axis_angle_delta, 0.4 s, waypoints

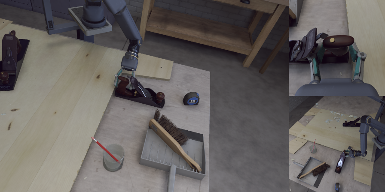R 552 -58 56, 58 -58 -57, -71 -71 1, 62. Camera 1191 -491 820, -51 46 -72, 54 83 14

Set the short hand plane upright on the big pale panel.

position: 0.9 -0.9 -0.9; rotation: 0.71 -0.15 0.69 0.1
